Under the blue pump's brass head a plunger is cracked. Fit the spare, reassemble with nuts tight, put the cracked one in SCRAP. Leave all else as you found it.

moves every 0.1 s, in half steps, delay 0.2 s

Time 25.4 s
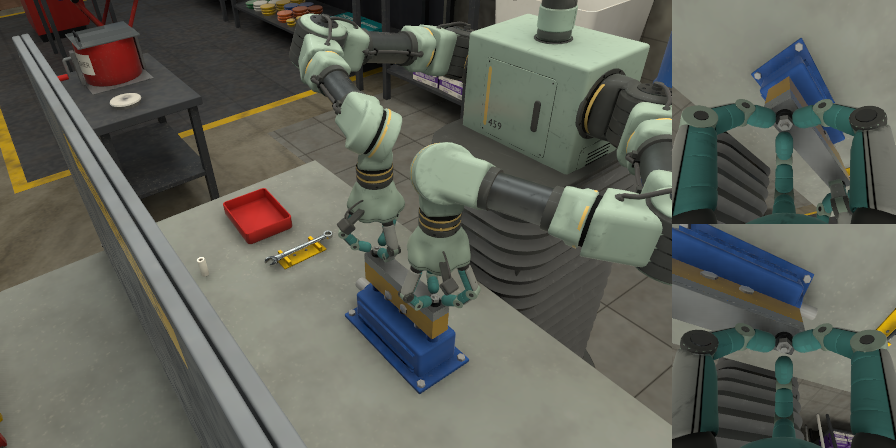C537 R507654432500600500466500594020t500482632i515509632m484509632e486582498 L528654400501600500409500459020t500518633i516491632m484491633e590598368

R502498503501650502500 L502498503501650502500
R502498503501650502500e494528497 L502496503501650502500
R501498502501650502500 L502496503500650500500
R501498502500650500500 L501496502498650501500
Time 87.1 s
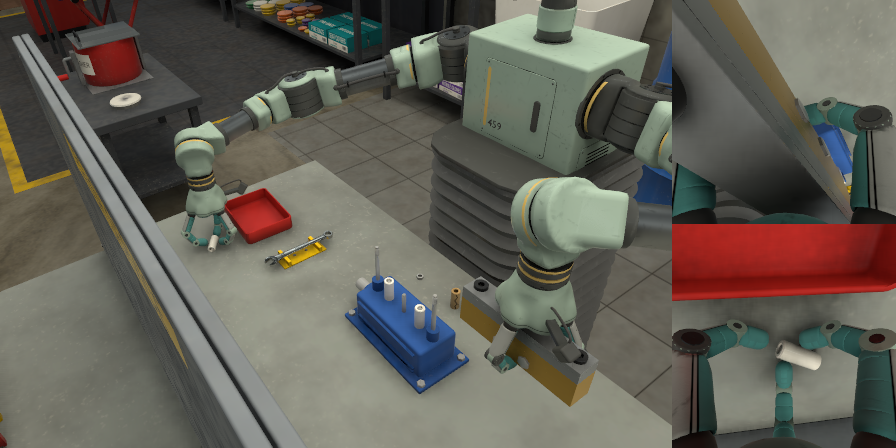C537 R414694497500599490499490401033t500476633i521512633m478512633e472624543 L551648366497600498417497445027t500522633i519489632m481489633e624595362

Rt500505500i496498500m504498500
Rt500504500i496497500m504497500
Rt500503500i496497500m504497500 Li497504497
Rt500503500i496497500m504497500
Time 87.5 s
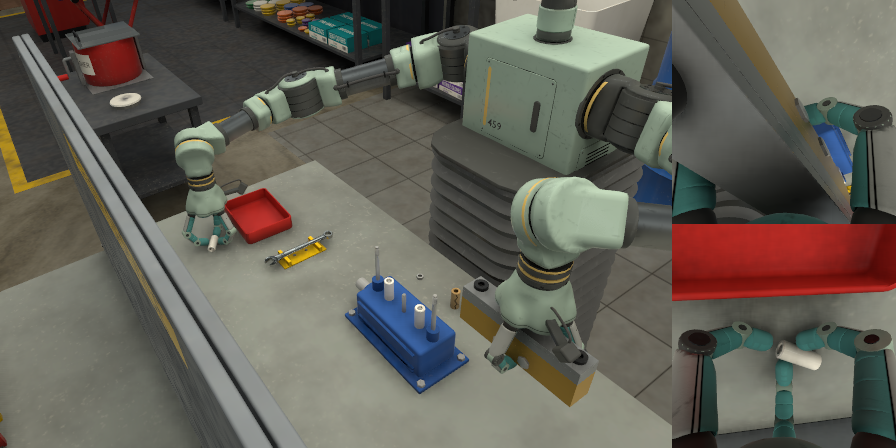C537 R414694497500599490499490401025t500480633i518510633m482511633e472624543 L551648366497600498417497445027t500522633i519489632m481489633e624595362

Rt500504500i495498500m505498500
Rt500504500i500501500m500501500 Li498504498
Rt500504500
Rt500504500 Lt500494494
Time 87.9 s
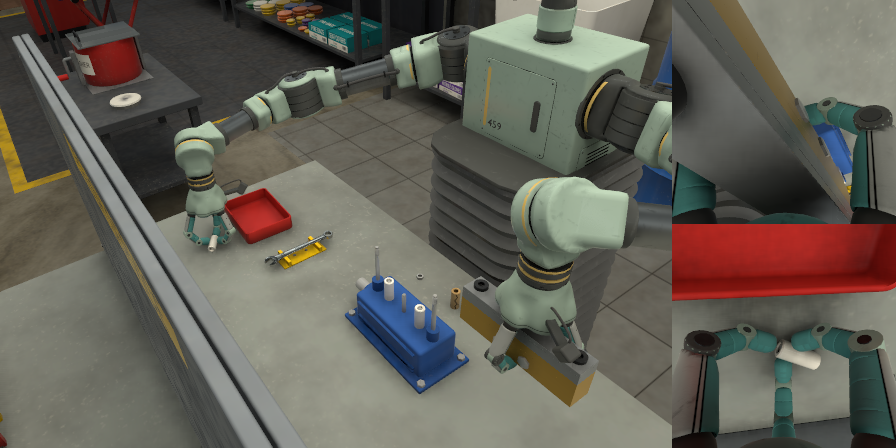C537 R414694497500599490499490401017t500484633i515508633m485508633e472624543 L551648366497600498417497445027t500522633i519489632m481489633e624595362

Rt500504500
Rt500504500
Rt500505500
Rt500501499i496498498m503498498 Lt500494495i497503497
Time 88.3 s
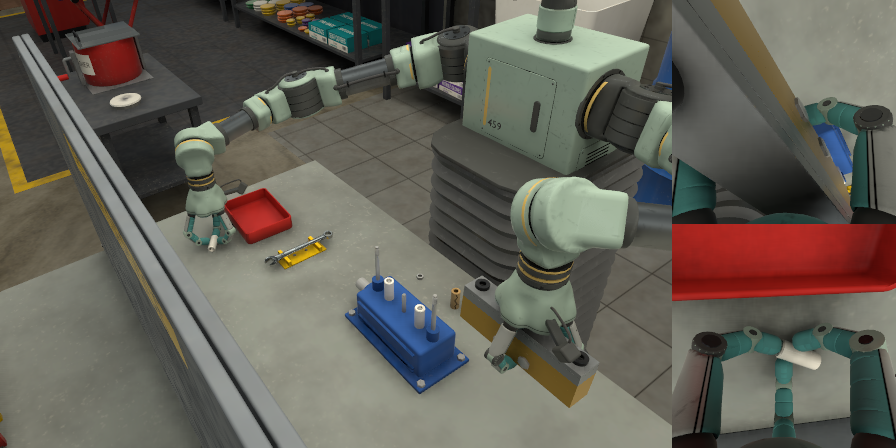C537 R414694497500599490499490401015t500489633i516509633m484509633e472624543 L551648366497600498417497445027t500522633i519489633m481489632e624595362

Rt500503497i492495495m508495495 Lm503503497
Rt500505495i488493492m512493492
Rt500506495
Ri490496494
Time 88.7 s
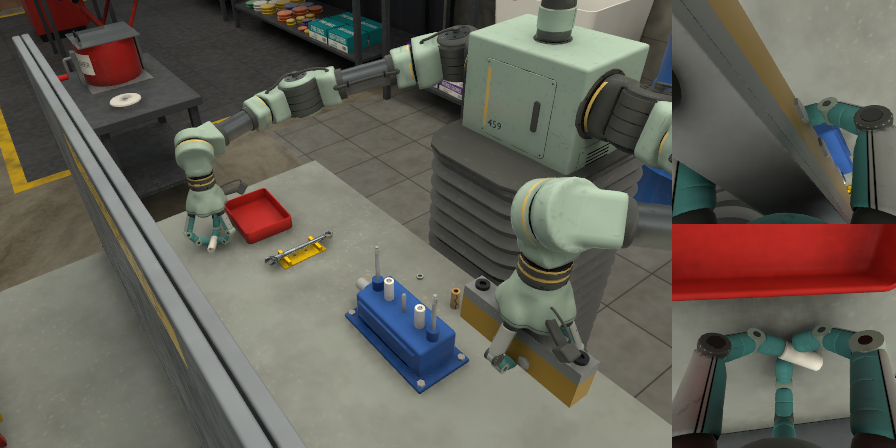C537 R414694497500599490499490401012t500491632i515508633m485508632e472624543 L551648366497600498417497445027t500522632i519489633m481489632e624595362

Rt500506495m510496494
Li497504497
R505492504
R505486504 Lm503504497
R503474505
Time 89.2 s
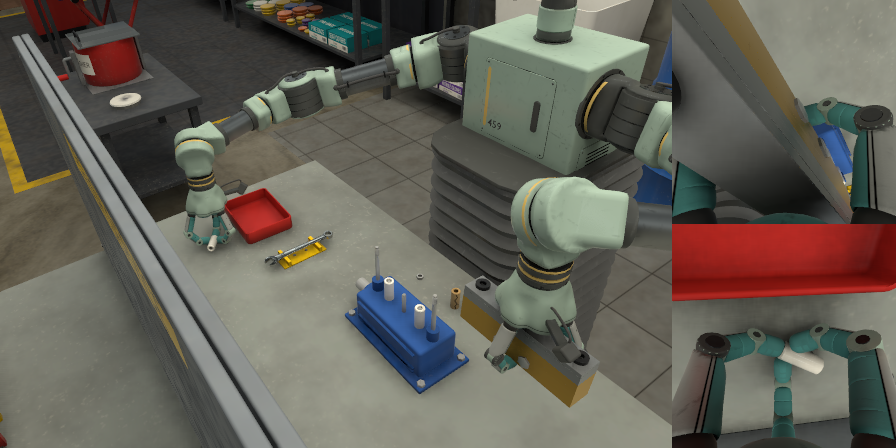C537 R414694497500599490499490401010t500492632i514507632m486507632e472624543 L551648366497600498417497445027t500522632i519489633m482489633e624595362

R503464505
R503452505 Lt500494496
R505440504 Li497504496
R505428504
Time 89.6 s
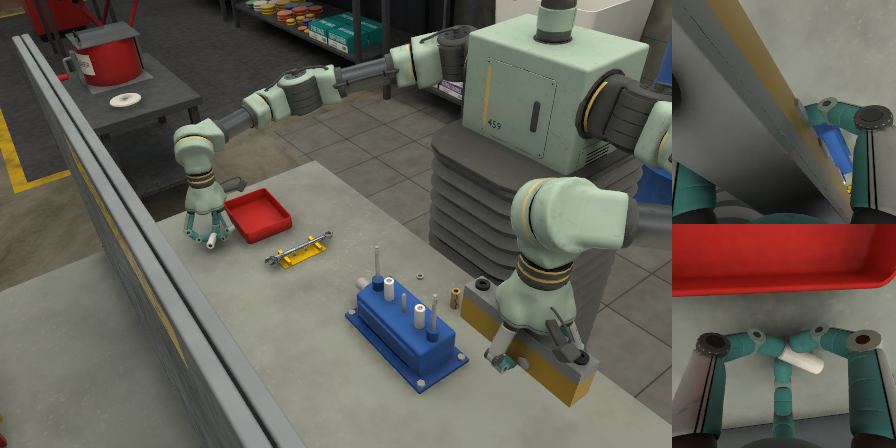C537 R414691497500599490499490401010t500492632i514507632m486507632e472623544 L551648366497600498417497445027t500522632i519489633m481489633e624595362

R505414504
R503422505e496466493
Ri490497494m511497494e499482489 Lt500494495
hold
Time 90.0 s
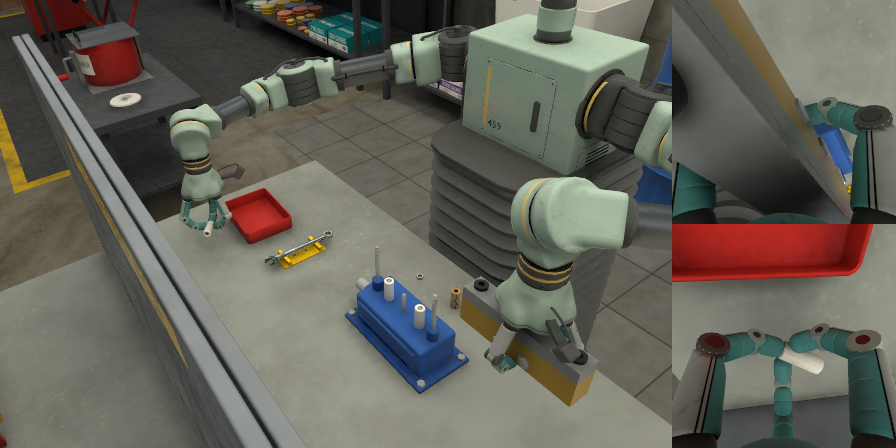C537 R414682497500599490499490401010t500492632i514507632m486507632e471618546 L551648366497600498417497445027t500522633i518489632m481489633e624595362

R505490504
Li497503497
hold
Lm503505496
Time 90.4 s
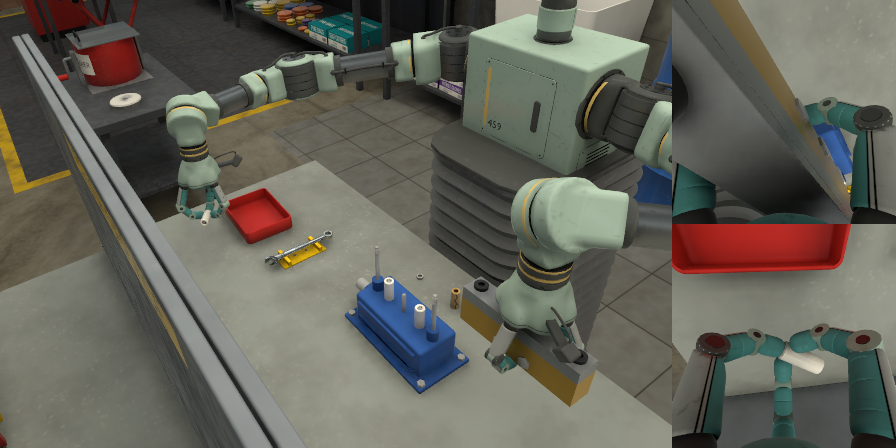C537 R414675497500599490499490401010t500492631i514507632m486507632e471615546 L551648366497600498417497445027t500522633i518489632m481489633e624595362

R517494509491480500500
R543492519478442501500
R567490529466408505500
R583490536455386510500
R591488538450380517500 Li498504498m503504496
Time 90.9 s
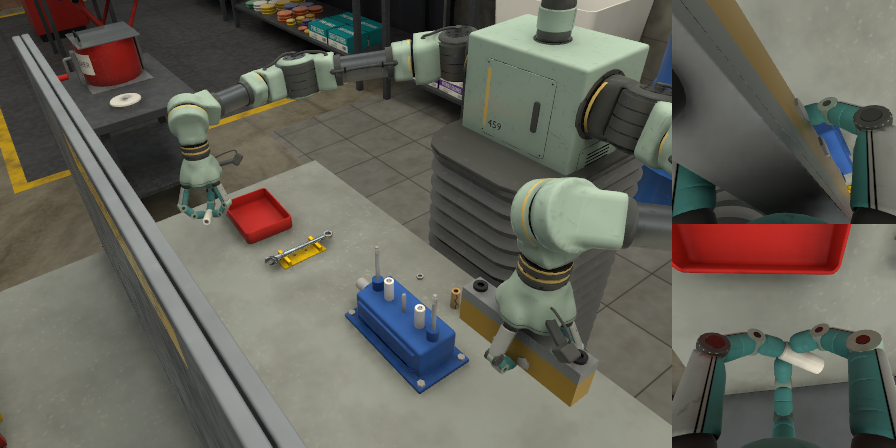C537 R416675497501599486508486401010t500492631i514507632m486507632e471616550 L551648366497600498417497445027t500522633i518489632m481490633e624595362

R593488537446378522500
R593486534443380530500
R592486535440384536500
R592488535437388543500
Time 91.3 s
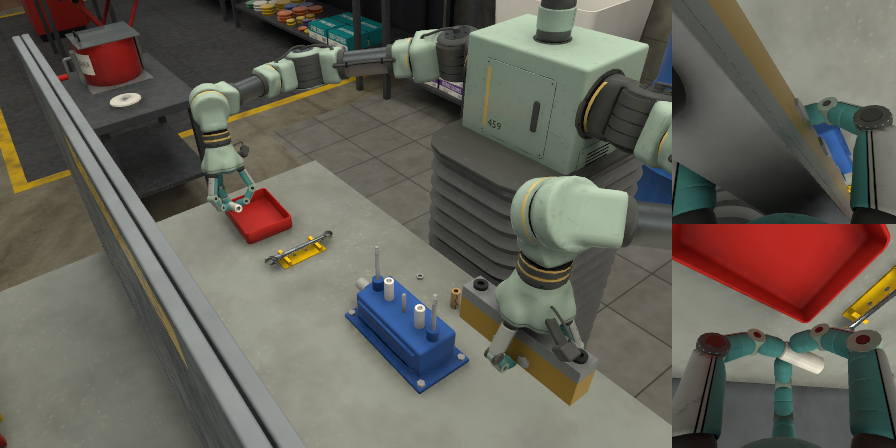C537 R429674501509593466564468430010t500492631i514507632m486507632e475619571 L551648366497600498417497445027t500522633i518489633m481489633e624595362

R592488535434392549500
R592488535432396555500
R592488535429402561500
R592488535428408567500
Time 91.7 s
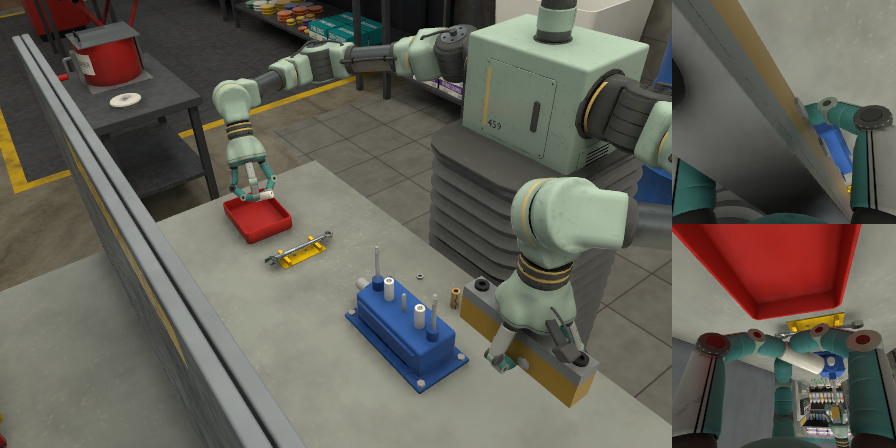C537 R443672505518582445596473492010t500492631i514507632m486507632e483623588 L551648366497600498417497445027t500522633i519489633m481490632e624595362

R589490534425414570500 Li498504497m503503497
R588490533424422573500
R584490530425430575500 Lt500493494
R581490530425438575500i489498494m511497494
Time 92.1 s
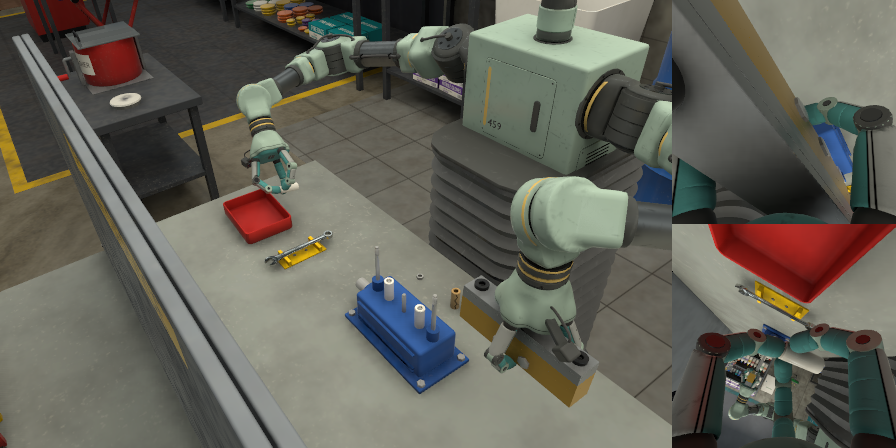C537 R458670510526565429589514545010t500492631i514507632m486507632e493623601 L551648366497600498417497445027t500522633i519489633m481490632e624595362

R579490529426446577500 Li497503496m503504497
R577492530426452577500
R576492528427458578500
R576496528428464580500
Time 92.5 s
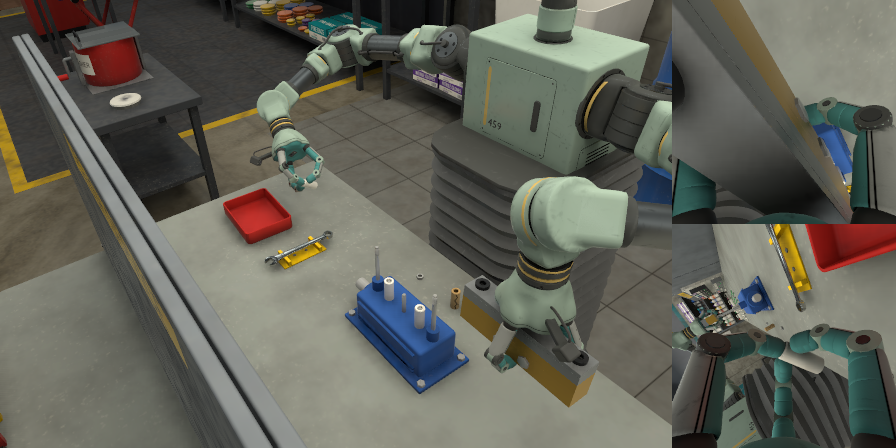C537 R470669513532546417554563556010t500492631i514507632m486508632e500621610 L551648366497600498417497445027t500521633i519489633m482489632e624595362

R567510524435472572500
R553532520448480558500e512528505
R535552512465488539500e506554494
R518566508
